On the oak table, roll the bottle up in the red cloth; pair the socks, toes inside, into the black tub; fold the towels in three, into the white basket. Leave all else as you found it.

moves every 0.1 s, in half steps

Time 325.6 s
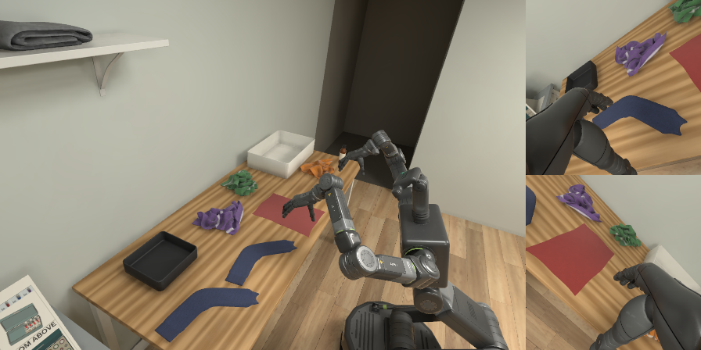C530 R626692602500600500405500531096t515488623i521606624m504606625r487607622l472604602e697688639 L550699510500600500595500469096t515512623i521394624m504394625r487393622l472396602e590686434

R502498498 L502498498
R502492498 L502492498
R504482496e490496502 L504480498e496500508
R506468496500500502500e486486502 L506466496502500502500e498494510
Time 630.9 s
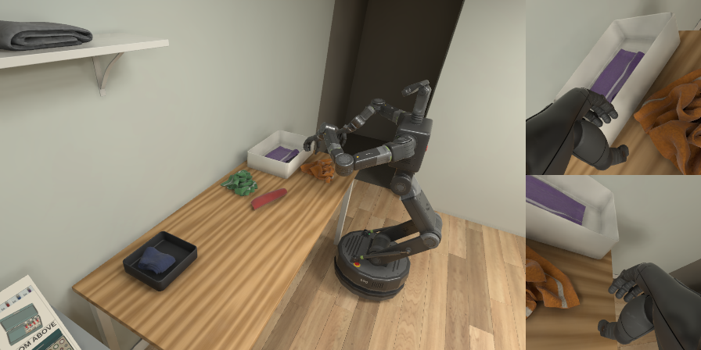C530 R648721758500600500441499581044t515518625i521576626m504576626r488577622l473579610e714662797 L592715706499600500559500419044t515483624i521424625m504423625r488423622l473421609e617689612

hold
hold
hold
hold
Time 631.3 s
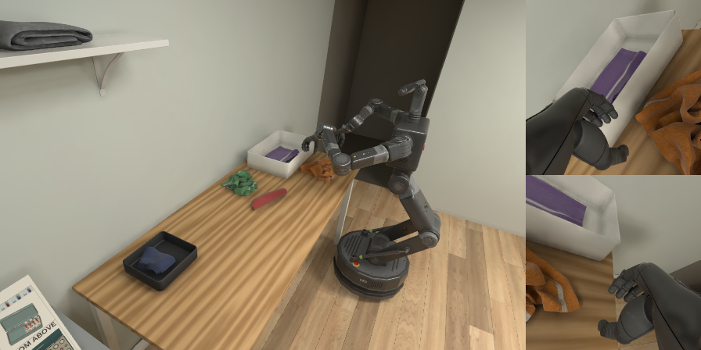C530 R647721758500600500441500581044t515518625i521576626m504576626r488577622l473579610e714662798 L590715707500600500559500419044t515483624i521424625m504423625r488423622l473421609e616688612

hold
hold
hold
L500500500
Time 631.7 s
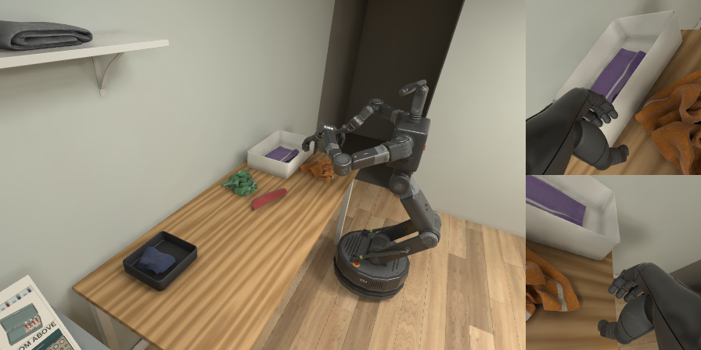C530 R647721759500600500441500581044t515518625i521576626m504576626r488577622l473579610e714662797 L590715707500600500559500419044t515483624i521424625m504423625r488423622l473421609e616688612

hold
hold
R498504500500506500500
R492512500500512500500t500499500
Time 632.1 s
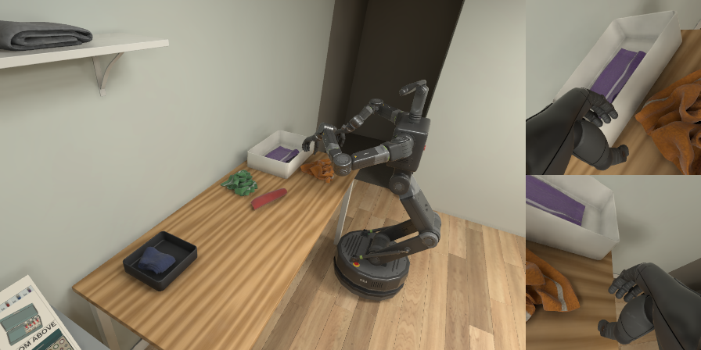C530 R647722758500600500442500581044t515518625i521576626m504576626r488577622l473579610e713662797 L591715707500600500559500419044t515483624i521424625m504423625r488423622l473421609e616688612

R484522500500520500500
R480528498500526500500
R478534498500530500500
R478536498500532500500i500501500m500501500r500501500l500501500
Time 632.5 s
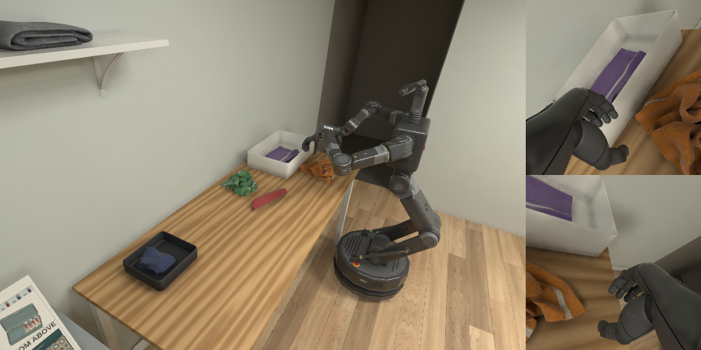C530 R643728759500600500457500590045t515517625i521576626m504576626r488577622l473579610e707666794 L590715707500600500559500419044t515483624i521424625m504423625r488423622l473421609e616689612

R476540499500534502500
R474538501500536502500
R476536501502534500500e459524469
R478534500500532500500e463520471
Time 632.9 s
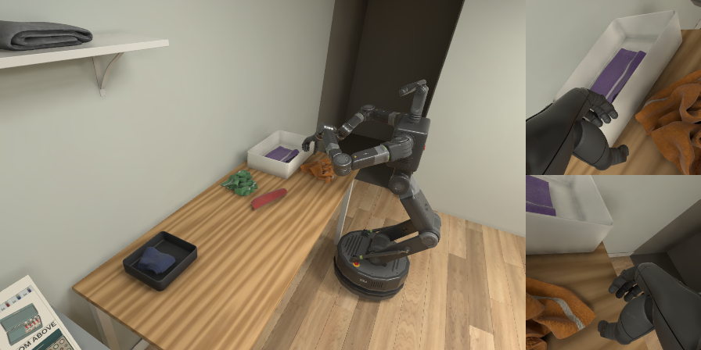C530 R638735759500600500479500598046t515517625i521577626m504577626r488578621l473580610e699672789 L590715707500600500559500419044t515483624i521424625m504423625r488423622l473421609e616688612

R482530500500528500500
R484526500500524500500
R490514500500514500500
R496506498500506502500
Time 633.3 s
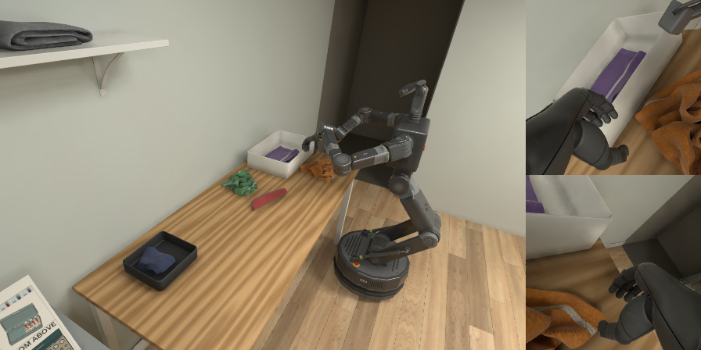C530 R635740759500600500493500600046t515517625i521577626m504577626r488578621l473580610e694675784 L590715707500600500559500419044t515483624i521424625m504423625r488423622l473421609e616689612

R502500500
hold
hold
hold
R500514500500506500500t500501500i500499500m500498500r500499500
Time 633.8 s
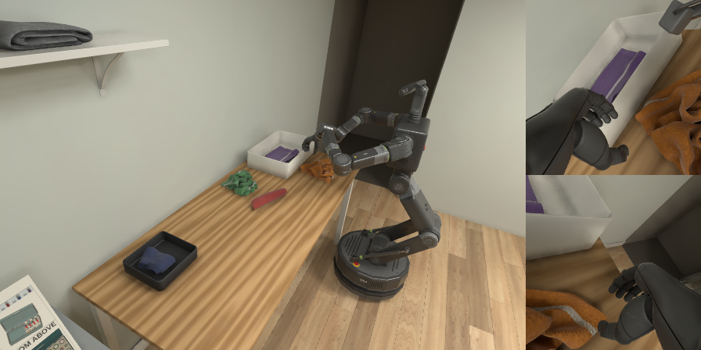C530 R635740759500600500493500600046t515517625i521577626m504577626r488578621l473580610e694675784 L590715707500600500559500419044t515483624i521424625m504423625r488423622l473421609e616689612

R500530498500510500500t500506499i500497499m500498499r500496500l500496500
R502544496500514500500t501519496i500490498m500495498
R502546496500512500500t500503500i500498500m500499500l500497500
R502546498t501513497i500493499m500495499
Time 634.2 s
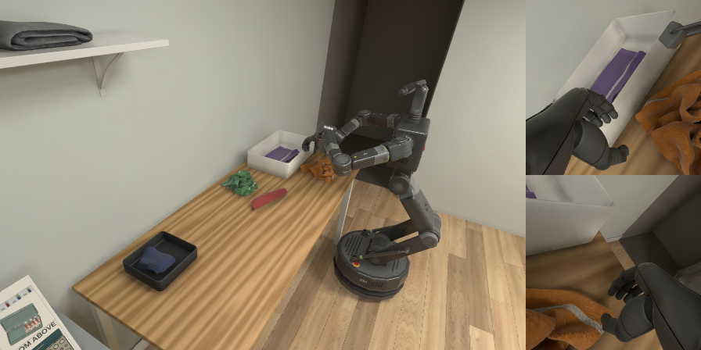C530 R635748758500600500501500600028t516529623i521570624m504573624r488574622l473576610e693680782 L590715707500600500559500419044t515483624i521424625m504423625r488423622l473421609e616689612

R500540498t499492502i500503501m500500501
R500534498
R502530498
R504526498e496508492
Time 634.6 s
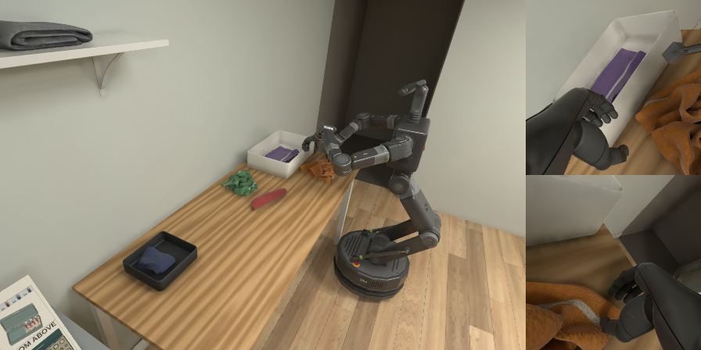C530 R634755758500600500501500600036t515522624i521573625m504573625r488574622l473576610e692685780 L590715707500600500559500419044t515483624i521424625m504423625r488423622l473421609e616689612

R504520500
R502512500
hold
Rt501499500
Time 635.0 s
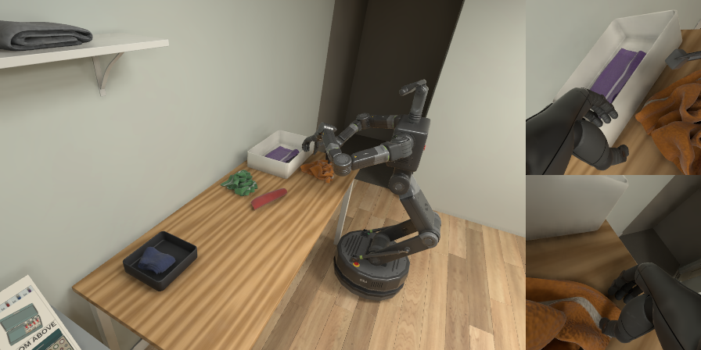C530 R634758758500600500501500600037t514521625i521573625m504573625r488574622l473576610e692685780 L590715707500600500559500419044t515483624i521424625m504423625r488423622l473421609e616688612

hold
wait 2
Rt501502500i500499500r500495500l500496500
Rt501510498i500495499m500498499r500494500l500494500
R502500500t500503500i500496500m500496500r500497500l500497500
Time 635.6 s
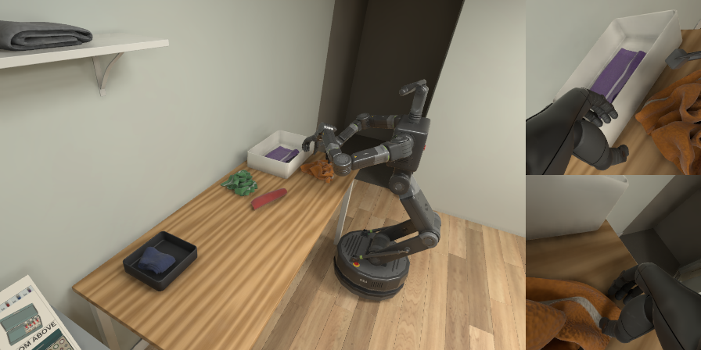C530 R634758758500600500501500600035t515523624i521572625m504573625r488570622l473573610e692685780 L590715707500600500559500419044t515483624i521424625m504423625r488423622l473421609e616688612

R502502500t501513497i500494499m500496499r500497500l500497500
Rt500498501i500500501m500499501r500501500l500501500
R502500500t501505499i500498500m500499500r500498500l500497500
Rt501513496i499493498m500496499r500497500l500496500
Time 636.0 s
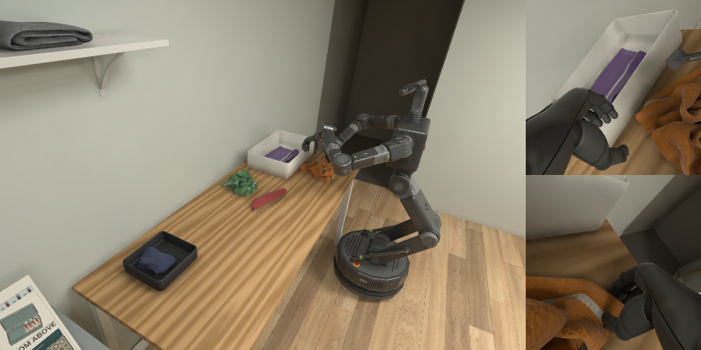C530 R634758758500600500501500600025t515529623i521568625m504570625r488569622l472571610e692685780 L590715707500600500559500419044t515483624i521424625m504423625r488423622l473421609e616688612

Rt500497501i500499500m500499500r500498500l500498500
R502500500t501507498i500495499m500497499r500496500l500496500
Rt502518493i500489497m500494498
Rt504532484i499481493m500490496r500497500
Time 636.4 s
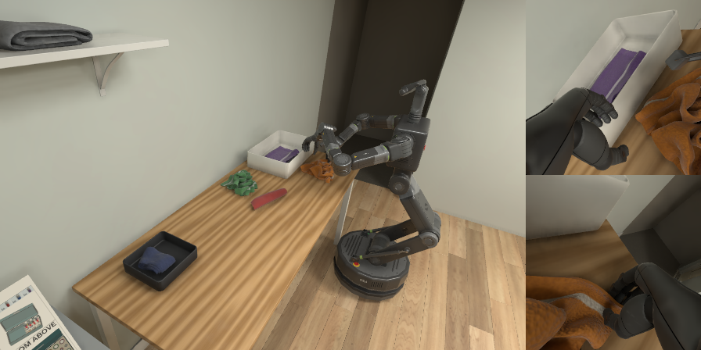C530 R634758758500600500501500600010t516539621i521561624m504566624r488564622l472566610e692686780 L590715707500600500559500419044t515483624i521424625m504423625r488423622l473421609e616688612

Rt504529485i499483493m500490497r500497500l500498500
Ri499485494m500493498r500497500l500497500
Rt503521489r500497500l500496500
Rm500495499r500497500l500496500
